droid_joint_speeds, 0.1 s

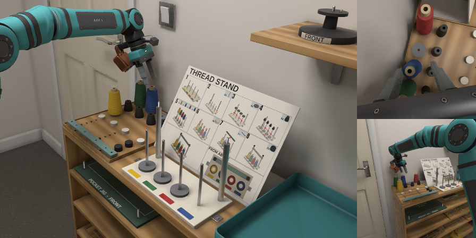R joints 1 16 82 -23 79 -98, 833 -100 159, 5 -38 -92, -98 -17 1, 56. Camera -221 -841 648, 77 44 -46, 52 -86 4

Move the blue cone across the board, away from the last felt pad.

[0.00, 0.01, 0.00, 0.06, -0.11, -0.28, 0.49]
